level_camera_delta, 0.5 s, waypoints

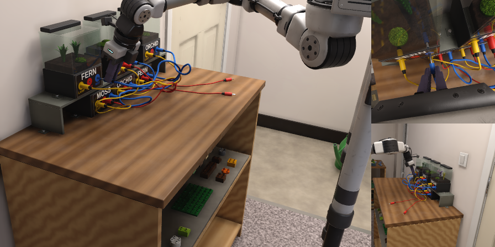R -198 395 1093, -36 91 18, 44 -1 90, 12. Camera 525, 2 44 90, 100 -5 0

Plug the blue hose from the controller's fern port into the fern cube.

R474500513500500501489
